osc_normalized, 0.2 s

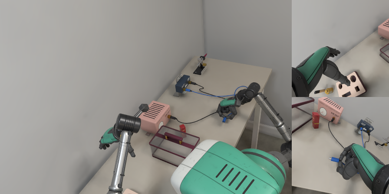R 392 -490 34, 2 18 -98, 100 -7 1, 0, tips 17 37 106, 20 52 108, 7 44 63, -10 41 57, -22 41 52. L 564 49 279, 0 0 -100, -100 0 0, 96, tips 15 12 123, 21 -106 124, 4 -106 125, -13 -107 122, -28 -104 102. Base. Camera -24 454 1053, 55 -56 -62, -79 -59 -17

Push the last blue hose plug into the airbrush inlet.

[0.070, -0.091, 0.057, 0.000, 0.008, -0.218, 1.00, 0.000, 0.000, 0.000, 0.000, 0.000, 0.000, 0.000, 0.007, -0.009, 0.001, 0.006, -0.008, -0.002, 0.006, -0.006, 0.000, 0.000, 0.000, 0.000, 0.000, 0.000, -1.00, 0.000, 0.000, 0.000, 0.000, 0.000, 0.000, 0.000, 0.000, 0.000, 0.000, 0.000, 0.000, 0.000, 0.000, 0.000, 0.000, 0.000, 0.000]
